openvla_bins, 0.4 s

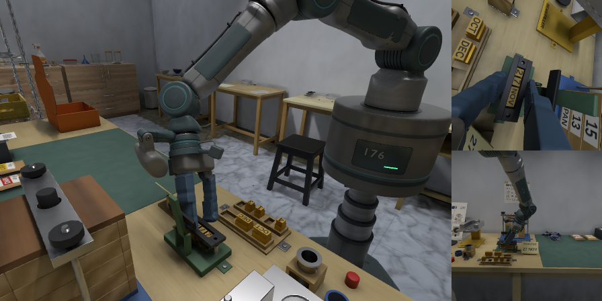R -64 143 482, 13 98 -14, -67 -2 -74, 37. Base. Camera 1157, 3 -92 -40

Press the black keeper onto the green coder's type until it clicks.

127 131 129 140 133 117 77 128 128 128
